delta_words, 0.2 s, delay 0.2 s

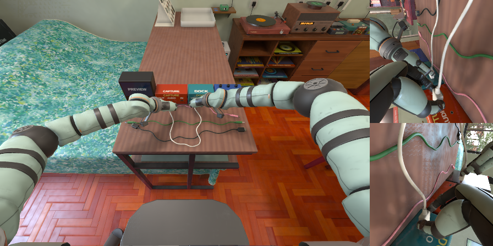R 55 536 521, 0 67 74, -99 9 -9, 7, tips 16 26 104, 15 54 106, 6 38 52. L -68 504 468, 0 68 73, -100 -1 1, 9, tips 12 -24 104, 13 -53 105, 6 -38 53. Base. Head 0 49. Camera 571, 0 81 59, 100 0 0

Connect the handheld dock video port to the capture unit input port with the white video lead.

R down 1 away 1 tipaway 0 close 1t499499500i498501500m500500501 L right 0 close 9t501493498i501507498 B500500500
